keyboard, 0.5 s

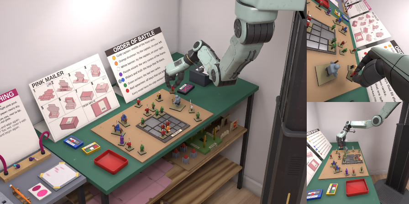R 87 1267 2074, -10 97 20, -99 -8 -13, 0, tips 20 42 148, 21 70 150, 8 52 79, -13 49 71. Base. Camera 1370, -1 55 83, 100 1 0

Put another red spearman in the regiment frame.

> a4 r30 s106 q16 middle 0 1 -2 ring 0 2 -3
